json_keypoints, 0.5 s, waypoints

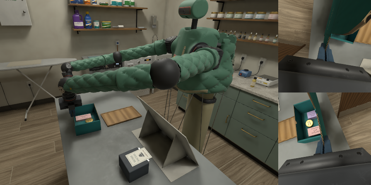R 967 -108 174, -5 64 -77, 100 9 1, 2. L 925 204 186, 5 -23 -97, -98 -18 -1, 2. Base. Camera 782 1049 715, -26 -86 -44, -96 28 3
{"right": {"points": [973.2, -184.4, 266.1, 955.9, -108.9, 173.7, 977.9, -106.9, 173.9]}, "left": {"points": [919.0, 231.3, 303.0, 914.2, 201.6, 186.3, 935.9, 205.5, 186.5]}, "base": [0.0, 0.0, 0.000]}

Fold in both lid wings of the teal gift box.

{"right": {"points": [906.9, -184.2, 260.1, 927.4, -105.8, 170.9, 947.2, -111.5, 172.9]}, "left": {"points": [874.6, 217.6, 300.8, 892.6, 190.1, 184.9, 909.5, 200.6, 186.8]}, "base": [0.1, 0.1, 0.000]}
